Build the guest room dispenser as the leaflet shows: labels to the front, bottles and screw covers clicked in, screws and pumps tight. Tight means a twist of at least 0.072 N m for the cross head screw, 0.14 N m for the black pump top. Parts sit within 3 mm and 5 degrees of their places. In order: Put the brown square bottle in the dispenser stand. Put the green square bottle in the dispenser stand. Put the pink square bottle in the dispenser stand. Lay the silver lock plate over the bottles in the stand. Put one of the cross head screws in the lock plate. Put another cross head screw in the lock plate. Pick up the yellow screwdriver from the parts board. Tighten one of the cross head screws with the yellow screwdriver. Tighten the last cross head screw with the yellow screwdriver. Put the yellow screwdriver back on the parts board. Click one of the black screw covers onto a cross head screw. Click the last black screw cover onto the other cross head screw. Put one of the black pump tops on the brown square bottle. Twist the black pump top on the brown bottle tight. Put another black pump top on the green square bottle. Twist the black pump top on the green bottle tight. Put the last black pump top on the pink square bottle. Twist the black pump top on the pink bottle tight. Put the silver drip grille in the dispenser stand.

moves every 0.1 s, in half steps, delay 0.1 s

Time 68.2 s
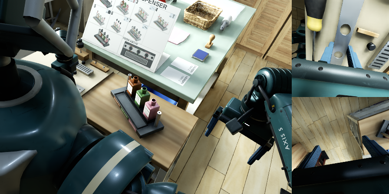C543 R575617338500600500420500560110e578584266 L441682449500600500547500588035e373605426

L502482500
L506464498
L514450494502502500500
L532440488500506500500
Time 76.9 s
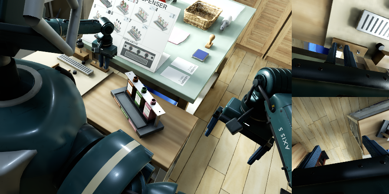C543 R575617338500600500420500560110e578584266 L477678482500600500411501545019e419612436

L498500500500500500492
hold
L500500500500500500493
L500500500500500500496
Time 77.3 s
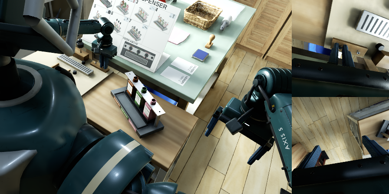C543 R575617338500600500420500560110e578584266 L477678482500600500411501545009e419612436

L500500502500500500497
hold
L500500500500500500497
hold
L500500500500500500497
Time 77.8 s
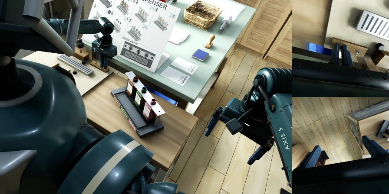C543 R575617338500600500420500560110e578584266 L477678482500600500411501545008e419612436

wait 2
L500494500
L500490500
L500480500
L500472500
L502458498
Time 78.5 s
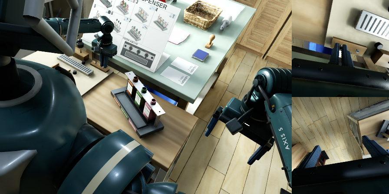C543 R575617338500600500420500560110e578584266 L477676482500600500411501545008e418611436

L504446494500498500500
L514436482500494500500
L526434464500488500500
L546442438500480500500
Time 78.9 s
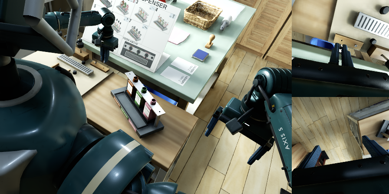C543 R575617338500600500420500560110e578584266 L478666480501600500410501543008e417607437

L559454418498472500500e518484502
L569464405498468500500
L571468403498468500500
L573472399498466500500
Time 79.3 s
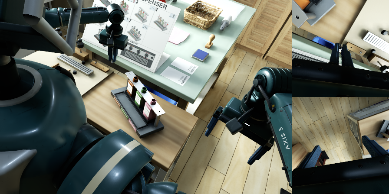C543 R575617338500600500420500560110e578584266 L490655465501600500403501526008e420604437

L575472399498466500500
L575478399500466500500
L575484397500466500500e570498483
L575490397498466500500e572494479
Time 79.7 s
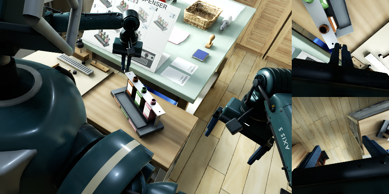C543 R575617338500600500420500560110e578584266 L507649442500600500400500500008e435605435

L575494399498466500500
L573496401498466500500
L573498399498466500500
L573498401500466500500
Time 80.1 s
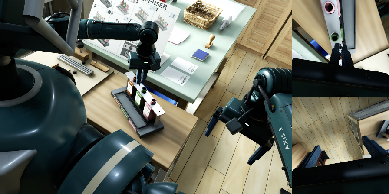C543 R575617338500600500420500560110e578584266 L521648423500600500402500478008e447604430

L569500405500468500500
L561502420500472498500
L548508438500478498500
L528510462500486498500e528500476
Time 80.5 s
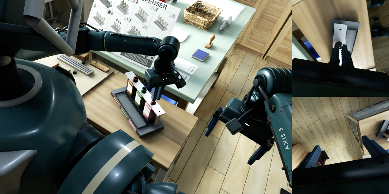C543 R575617338500600500420500560110e578584266 L536648404500600500410500457008e463605420

L514510480e514500488
L506504494e506498496
L502502498
hold
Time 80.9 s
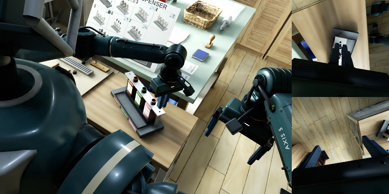C543 R575617338500600500420500560110e578584266 L540650399500600500413500451008e467605416

hold
L500504500
L500508500
L500514500
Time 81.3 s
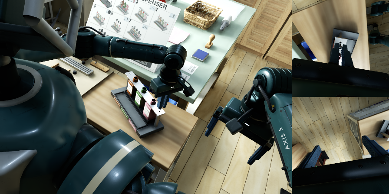C543 R575617338500600500420500560110e578584266 L540650399500600500413500451008e467605416

L502516500
L500514502
L500510502
L498508502
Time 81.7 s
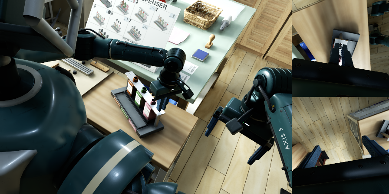C543 R575617338500600500420500560110e578584266 L540653399500600500413500451008e467607416

L500506500
hold
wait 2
L500502500
L500506500
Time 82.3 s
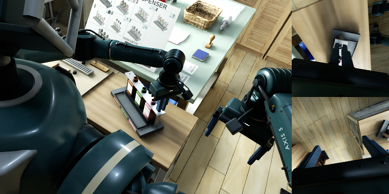C543 R575617338500600500420500560110e578584266 L540654399500600500413500451008e467607416

L500510500
L500512500
L498514502
L498508502
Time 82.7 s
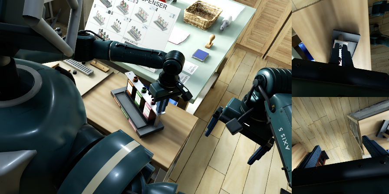C543 R575617338500600500420500560110e578584266 L540656399501600500413500451008e467608416

L498506502
hold
hold
L498506502500548502500
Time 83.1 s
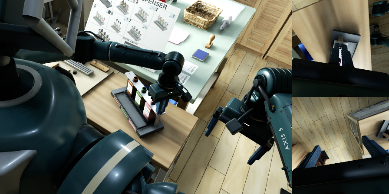C543 R575617338500600500420500560110e578584266 L540656399501600500413501451008e467609416

L498504502502596502500
L498504502502620502500e500484504
L498504502502624500500
L498504502502624500500
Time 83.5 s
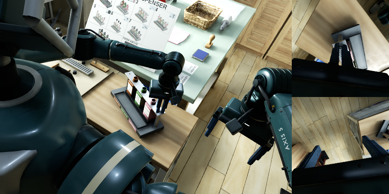C543 R575617338500600500420500560110e578584266 L540656399500600500401500514008e467607416

L496504502502624502500
L496504502502624502500e498488504
L496504504502624502500
L496504504502626502500
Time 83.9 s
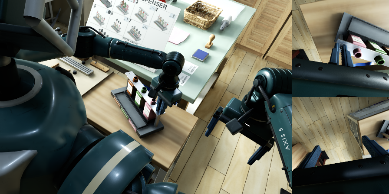C543 R575617338500600500420500560110e578584266 L540656399501600500448501585008e467605417

L496504504502624502500
L496504504502624500500e500486504
L496504504502624500500
L496504504504624502500
